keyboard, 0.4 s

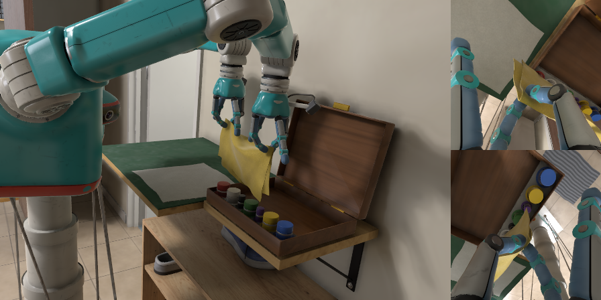R 109 232 807, -1 100 -1, -94 -2 -34, 0, tips 0 -9 122, 84 0 118, 0 3 118, -82 0 119. L 21 229 1001, -1 100 0, 93 1 36, 0, tips 0 9 122, 84 0 118, 0 -3 118, -75 0 122. Base. Camera 427, 2 29 96, 100 -8 0

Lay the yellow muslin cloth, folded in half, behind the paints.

R> d63 f13 s41 q7 L> d42 f13 s52 q7
